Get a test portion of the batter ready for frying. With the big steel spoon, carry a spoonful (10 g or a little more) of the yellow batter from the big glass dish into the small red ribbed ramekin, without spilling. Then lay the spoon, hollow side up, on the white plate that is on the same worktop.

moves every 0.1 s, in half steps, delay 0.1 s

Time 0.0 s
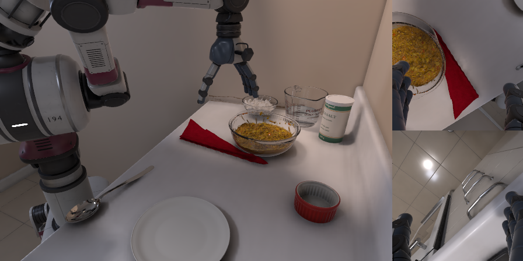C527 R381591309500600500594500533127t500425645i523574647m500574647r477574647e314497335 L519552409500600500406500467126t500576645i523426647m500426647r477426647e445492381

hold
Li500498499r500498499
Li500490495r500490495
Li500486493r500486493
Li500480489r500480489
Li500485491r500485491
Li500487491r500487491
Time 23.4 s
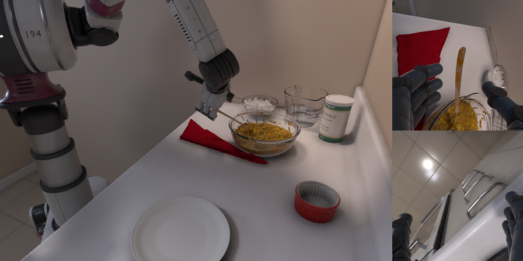C527 R381591309500600500594500533127t500425645i523574647m500574647r477574647e328480336 L511569435502563577558436551053t500543645i523471647m500472647r477470647e470463397

L476506497530516486500t500488500m500502500
L479508498530516486500t500497499i500502499m500502499r500503499
L482510498530516486500t500498500i500501500m500501500r500501500
L484512499531516488500t500497499i500501500m500501500r500502500
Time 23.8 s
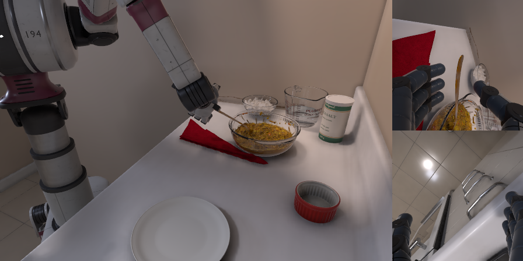C527 R381591309500600500594500533127t500425645i523574647m500574647r477574647e328480336 L506570435517545588555422529039t500531645i523474647m500474647r477474647e458474383

L487514499531516488500t500490498i500504499m500504499r500504499e463570462
L491516501526514489500t500499500i500499500m500499500r500499500e473564473
L496514505522512489500t500499500
L501510512516508491500t500501501
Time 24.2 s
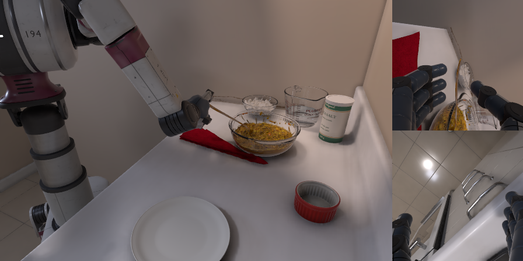C527 R381591309500600500594500533127t500425645i523574647m500574647r477574647e328480336 L504571435529525592550414508033t500527644i523476646m500476646r477476646e449488375

L506506518509504496500r500499500
L507506524
L510506527502500499500
L510504527
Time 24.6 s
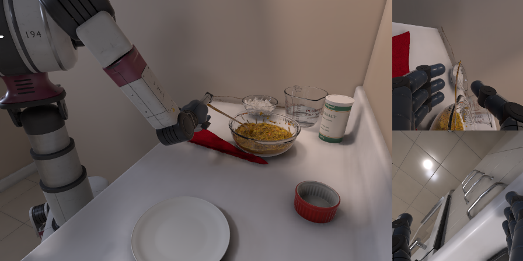C527 R381591309500600500594500533127t500425645i523574647m500574647r477574647e328480336 L505573438535514593546411497036t500528645i523474646m500474646r477474646e448495373

L509504526500498500500
L509504523
L508502519
L505502511
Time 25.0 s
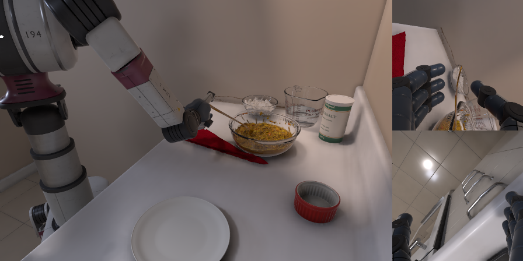C527 R381591309500600500594500533127t500425645i523574647m500574647r477574647e328480336 L507574444534514593545411497036t500528645i523474646m500474646r477474646e450498373

hold
hold
L500502500502500499500t500497500i500502500m500502500r500502500
L500504500500500497500t500495500i500505500m500504500r500504500
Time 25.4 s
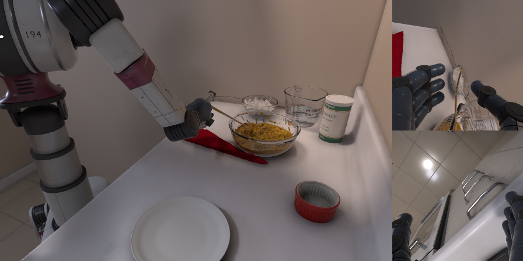C527 R381591309500600500594500533127t500425645i523574647m500574647r477574647e328480336 L508575445534514593545411497036t500528645i523474646m500474646r477474646e451498373

Lt500495500m500504500r500504500
Lt500495500i500505500m500504500r500504500
Lt500495500i500505500m500504500r500504500
Lt500495500m500504500r500504500
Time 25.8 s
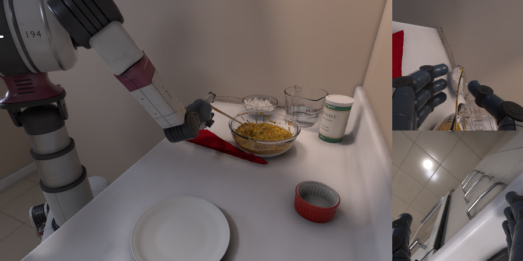C527 R381591309500600500594500533127t500425645i523574647m500574647r477574647e328480336 L508575445534513593544410497027t500523645i523479646m500478646r477478646e451499373

Lt500495500i500505500m500504500r500504500
Lt500495500i500505500m500504500r500504500
Lt500495500m500504500r500504500
Lt500495500i500505500m500504500r500504500
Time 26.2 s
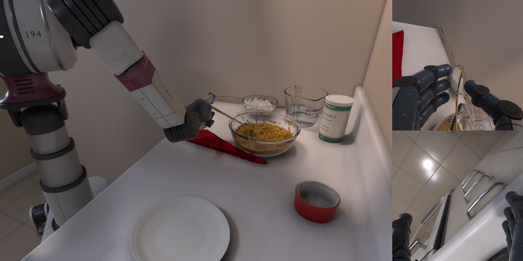C527 R381591309500600500594500533127t500425645i523574647m500574647r477574647e328480336 L508575445534513593544410497018t500518645i523483646m500482646r477482646e451499373

Lt500495500i500505500m500504500r500504500
Lt500495500i500505500m500504500r500504500
Lt500495500i500505500m500504500r500504500
Lt500495500i500505500m500504500r500504500
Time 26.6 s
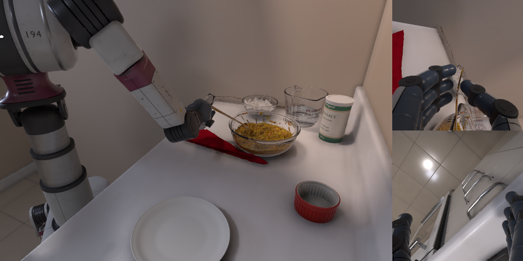C527 R381591309500600500594500533127t500425645i523574647m500574647r477574647e328480336 L508575445534513593544410497007t500512645i523489647m500487646r477487646e451499373

Lt500500499i500505500m500504500r500505500
L502500499t500501500m500504500r500505500
L505500497499500498500m500505500r500505500
L510500493498500497500m500505500r500501500
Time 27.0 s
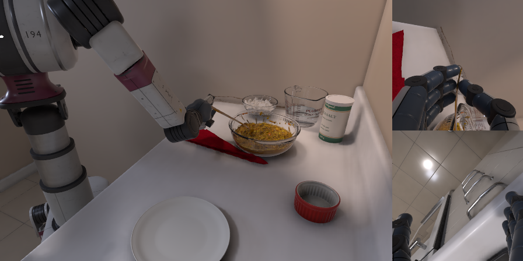C527 R381591309500600500594500533127t500425645i523574647m500574647r477574647e328480336 L508575445534513593544410497001t500511645i523494647m500491646r477492647e451499373

L516500488495502493500t500488495i500505498m500504498r500505498
L520502486496502491500t500477488i500511495m500509495r500510495
L520506486495502489500t500470481i500515492m500513492r500515492
L521510488494500487500t500473482r500516491
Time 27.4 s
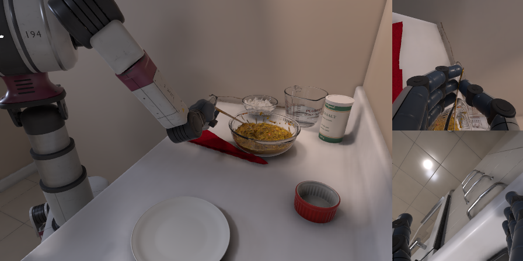C527 R381591309500600500594500533127t500425645i523574647m500574647r477574647e328480336 L511575443535514592540409499000t500509644i523497646m500494646r477492647e451499373

L523512488494500487500t500473483i500514493m500515493r500518491
L523514491492500486500m500515493r500519491
L517512493494502485500t500474484
L513506494493502483500
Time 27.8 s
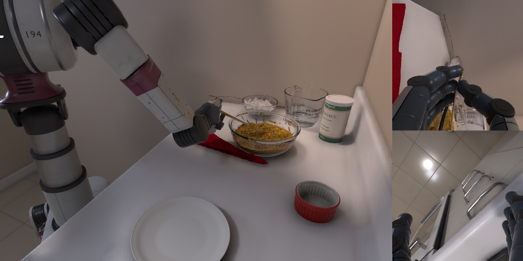C527 R381591309500600500594500533127t500425645i523574647m500574647r477574647e328480336 L515578440536515592532405503000t500508644i523498645m500494646r477491647e452502374

L507498495492502486500
L502490499494500487500
L498478501496500491500i500512494r500521490
L496466501
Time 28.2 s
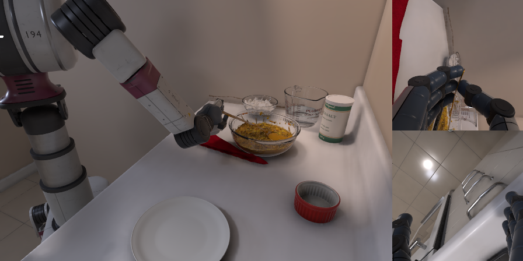C527 R381591309500600500594500533127t500425645i523574647m500574647r477574647e328480336 L517578440539516591523403507000t500508644i523499645m500493646r477490648e451503373

L494456502501500502500r500522488
L492448503504500509500
L495438503509500516500
L498434501511498522500
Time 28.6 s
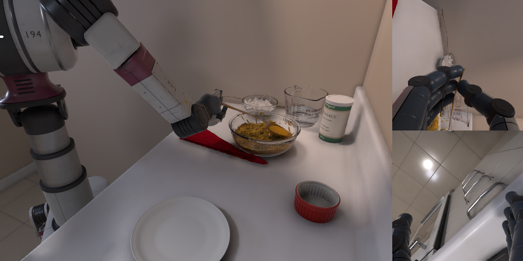C527 R381591309500600500594500533127t500425645i523574647m500574647r477574647e328480336 L516571440539516591523403507000t500508644i523499645m500494646r477491647e448496373

L502438499512498523500
L504448499511500522500
L504464499509500516500
L503478498506500508500
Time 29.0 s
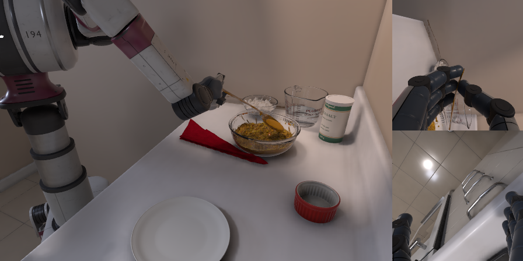C527 R381591309500600500594500533127t500425645i523574647m500574647r477574647e328480336 L516556440536515592540409499000t500508644i523499645m500494646r477491647e449483376

L502490499
L498498501500500497500
L492508503496500491500
L486518505494500485500
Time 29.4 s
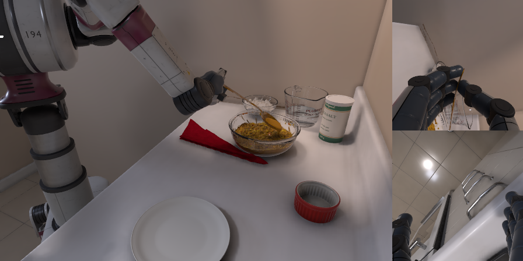C527 R381591309500600500594500533127t500425645i523574647m500574647r477574647e328480336 L516554440535514593544410497000t500508644i523499645m500494646r477491647e449481377

L483528507489500478500
L480538510487500472500
L480542510485500469500
L480544510484500467500
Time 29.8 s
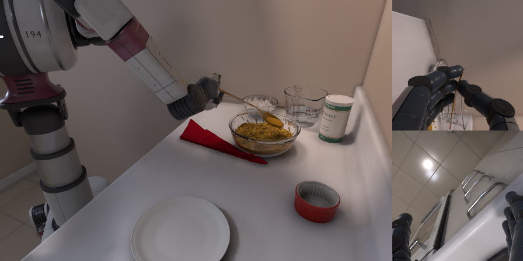C527 R381591309500600500594500533127t500425645i523574647m500574647r477574647e328480336 L513559441537515592530405503000t500508644i523499646m500494646r477491647e446487374

L483546507484500467500
L486544505485500469500
L490538503487500475500
L494532502489500481500
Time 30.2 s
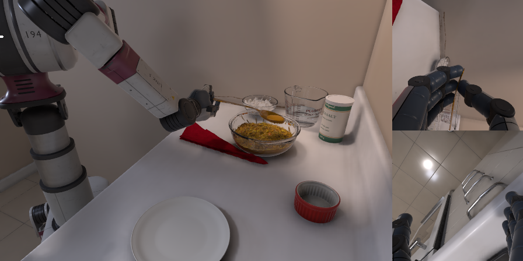C527 R381591309500600500594500533127t500425645i523574647m500574647r477574647e328480336 L509569443541515590508401513000t500508644i523499645m500494646r477491647e440498371

L498518501494500487500
L500506500
hold
Lt500475485r500522488
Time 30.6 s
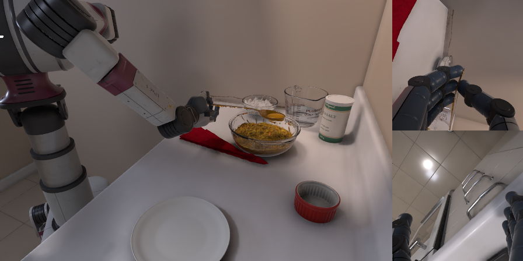C527 R381591309500600500594500533127t500425645i523574647m500574647r477574647e328480336 L509573443543515589498402518000t500508644i523499645m500494646r477491647e438502370

hold
hold
hold
hold
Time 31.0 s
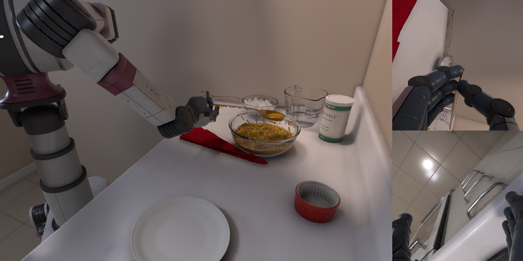C527 R381591309500600500594500533127t500425645i523574647m500574647r477574647e328480336 L509573443543516589499402518000t500508644i523499645m500494646r477491647e438502370

hold
hold
hold
hold
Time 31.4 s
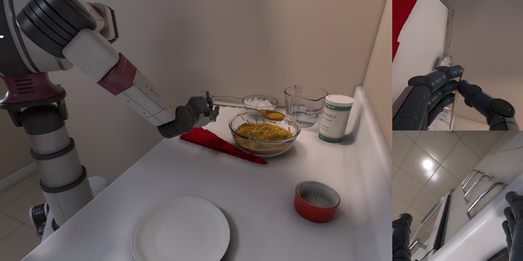C527 R381591309500600500594500533127t500425645i523574647m500574647r477574647e328480336 L509573443543516589499402518000t500508644i523499646m500494646r477491647e438502370

L502498482498504497500e501490502
L505496462497508495500e502480503
L510496449495512493500e502472503
L513496442497516492500e505472504
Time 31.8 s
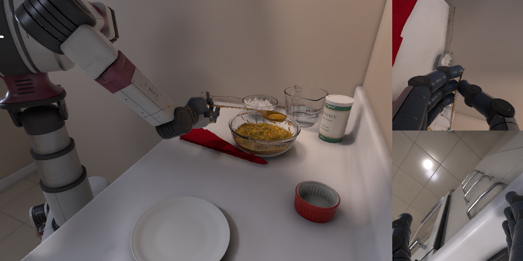C527 R381591309500600500594500533127t500425645i523574647m500574647r477574647e328480336 L509573440545516588498402519000t500508644i523499646m500494646r477491647e438500370

L518496436497520492500e505474504
L523498432497522492500e505480504
L528498433497526495500e500486503
L532500435499530498500r500523487e498492501
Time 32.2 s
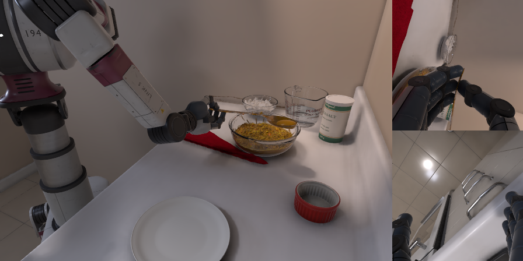C527 R381591309500600500594500533127t500425645i523574647m500574647r477574647e328480336 L513572426557516581496402522000t500508644i523499646m500494646r477491647e440494371

L535502438500532500500e501494502
L537502442503532500500e507494503
L536504447505528504500
L535502453509524506500
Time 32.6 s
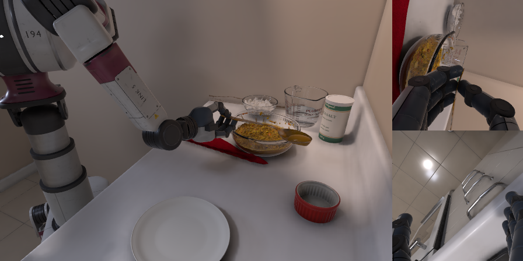C527 R381591309500600500594500533127t500425645i523574647m500574647r477574647e328480336 L520572413573515566501402522000t500508644i523498646m500494646r477492646e441493372

L528500460511518509500
L522500469513512511500
L515500480514508510500
L509500489514504510500
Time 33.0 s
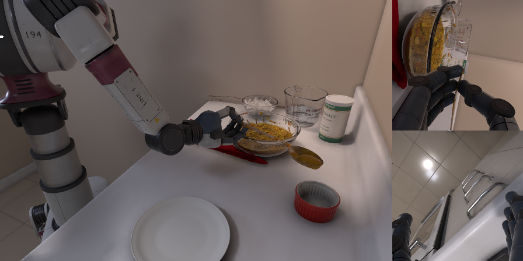C527 R381591309500600500594500533127t500425645i523574647m500574647r477574647e328480336 L527573404580516557510401513000t500508644i523498646m500494646r477492646e442494372

L504500492
hold
L500500500500500500500
hold
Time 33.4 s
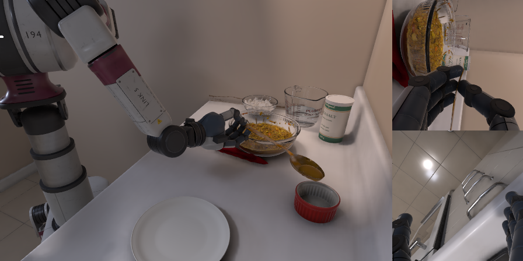C527 R381591309500600500594500533127t500425645i523574647m500574647r477574647e328480336 L528573402581515557514401506000t500508644i523498646m500494646r477492646e443494372

hold
L502490499505500504500
L505478494514500510500
L509470489520500515500
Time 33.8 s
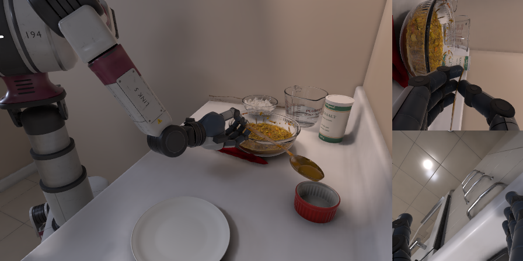C527 R381591309500600500594500533127t500425645i523574647m500574647r477574647e328480336 L528572402580515557516401504000t500508644i523498646m500494646r477492646e443493372

L511464485524498517500
L513460481527498517500
L515458477528498519500
L517456473528500519500
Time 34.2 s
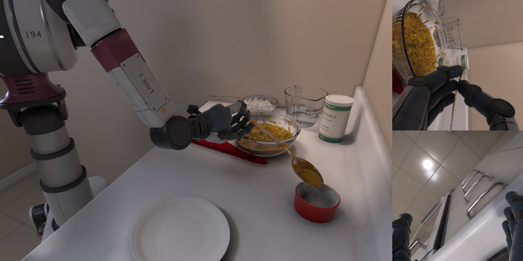C527 R381591309500600500594500533127t500425645i523574647m500574647r477574647e328480336 L530565399578515561528405487000t500508644i523498646m500494646r477492646e446488374

L521452470530500518500e525476514
L524450465531500520500e525478514
L526450464531498520500t500476486r500523487
L527452461531498520500
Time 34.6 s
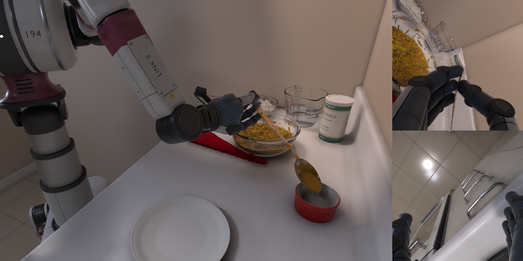C527 R381591309500600500594500533127t500425645i523574647m500574647r477574647e328480336 L535555392576512564541415467000t500508644i523498646m500494646r477492646e451482377

L528452460533500518500
L530456456534500520500
L530460456534500520500
L532462455534500520500
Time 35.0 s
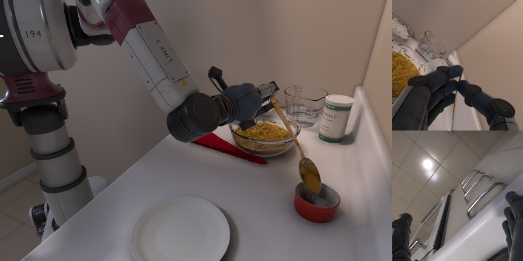C527 R381591309500600500594500533127t500425645i523574647m500574647r477574647e328480336 L540545384573508568554432449000t500508644i523498646m500494646r477492646e455482379

L532466455533500518500
L529472457529500516500
L524478465523500515500
L517484476517500510500i500515492m500514493r500521488
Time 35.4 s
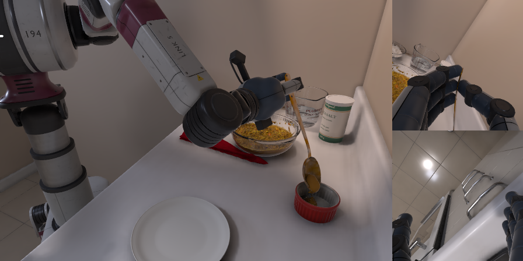C527 R381591309500600500594500533127t500425645i523574647m500574647r477574647e328480336 L546538376572503569562452438000t500508644i523497646m500494646r477493646e460488379

L510492486511502505500
hold
hold
hold
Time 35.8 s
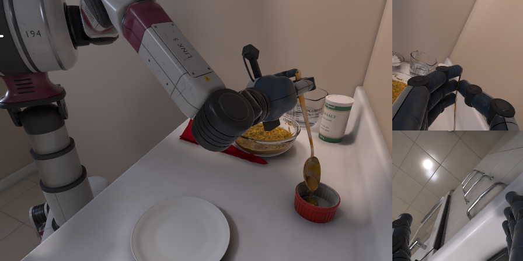C527 R381591309500600500594500533127t500425645i523574647m500574647r477574647e328480336 L549536371572500569564463433000t500508644i523497646m500494646r477493645e462491379

L502498499500500500500
hold
L500500500
hold
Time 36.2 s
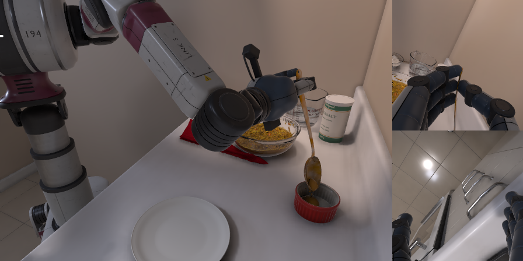C527 R381591309500600500594500533127t500425645i523574647m500574647r477574647e328480336 L549535371572500569564463433000t500508644i523497646m500494646r477493645e462492379

hold
hold
hold
hold
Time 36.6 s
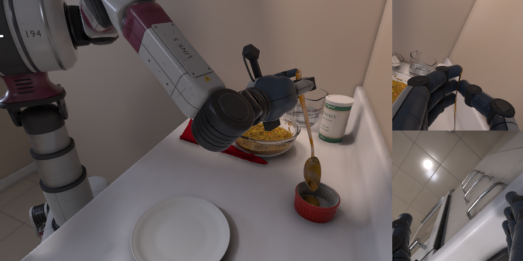C527 R381591309500600500594500533127t500425645i523574647m500574647r477574647e328480336 L549535371572500569564463433000t500508644i523497646m500494646r477493645e462492379

hold
hold
hold
hold
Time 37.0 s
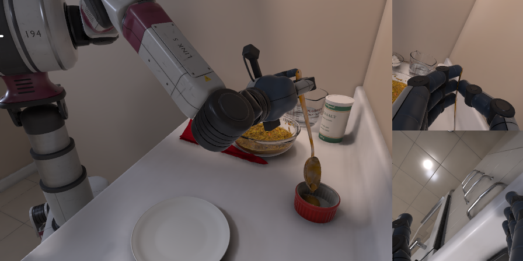C527 R381591309500600500594500533127t500425645i523574647m500574647r477574647e328480336 L549535371572500569564463433000t500508644i523497646m500494646r477493645e462492379

Li500516491r500520489
hold
hold
hold
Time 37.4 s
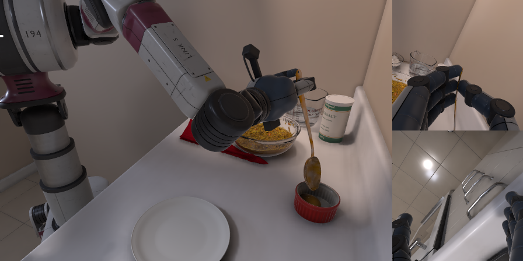C527 R381591309500600500594500533127t500425645i523574647m500574647r477574647e328480336 L549535371572500569564463433000t500508644i523497646m500494646r477493646e462492379

hold
hold
hold
hold
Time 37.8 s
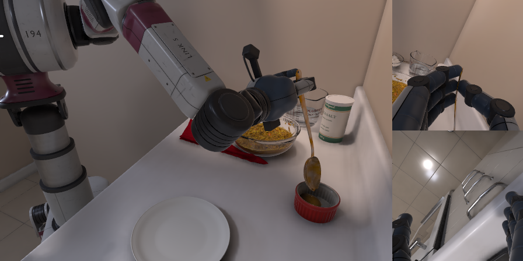C527 R381591309500600500594500533127t500425645i523574647m500574647r477574647e328480336 L549535371572500569564463433000t500508644i523497646m500494646r477493646e462492379

hold
hold
hold
hold
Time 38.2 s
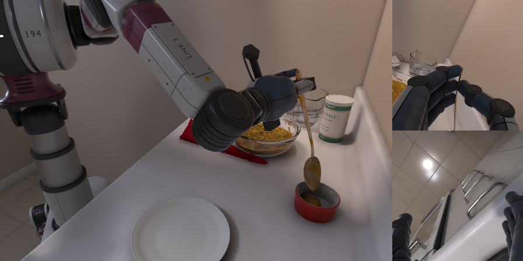C527 R381591309500600500594500533127t500425645i523574647m500574647r477574647e328480336 L549535371572500569564463433000t500508644i523497646m500494646r477493646e462492379

hold
hold
Li500517490
hold
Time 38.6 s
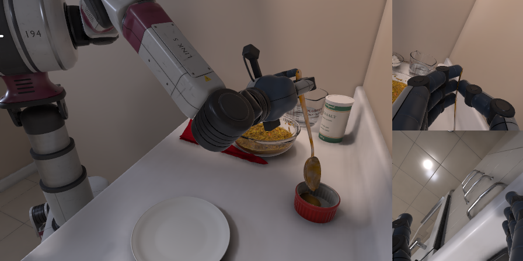C527 R381591309500600500594500533127t500425645i523574647m500574647r477574647e328480336 L549535371572500569564463433000t500508644i523497646m500494646r477493646e462492379

hold
L491502511492500496500
L481506526483500490500
L473508539477500485500
